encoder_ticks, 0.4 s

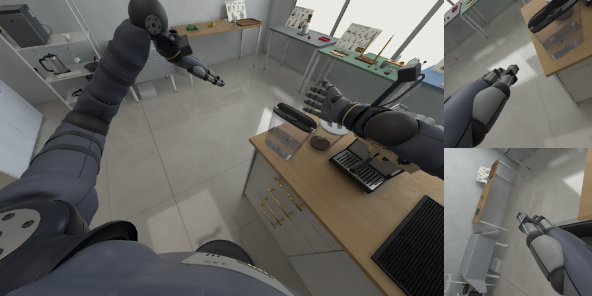R joints 80 63 -80 121 37 -29 160, 577 -109 401, 34 94 -4, 86 -32 -39, 30, tips 56 104 75, 27 143 97, 4 153 102, -18 145 97, -40 120 89. L joints 70 43 -37 105 74 -102 15, 526 206 368, -10 6 -99, -82 56 12, 30, tips 55 -104 75, 27 -144 97, 4 -154 102, -18 -145 98, -39 -121 88. Torso joints 845. Base. Head 14 52. Camera 121 20 649, 60 15 -79, 25 -97 0
2955,2763,1138,3427,2465,1718,3866,30,56,104,75,27,143,97,4,153,102,-18,145,97,-40,120,89,2842,2532,1626,3243,2888,889,2215,30,55,-104,75,27,-144,97,4,-154,102,-18,-145,98,-39,-121,88,845,0,0,2048,2212,2640

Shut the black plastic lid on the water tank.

2951,2766,1143,3432,2457,1711,3873,30,56,104,75,27,143,97,4,153,102,-18,145,97,-40,123,85,2844,2528,1623,3242,2886,888,2217,30,56,-104,74,27,-143,97,4,-154,102,-18,-145,97,-40,-123,85,845,30,-2,1940,2212,2640
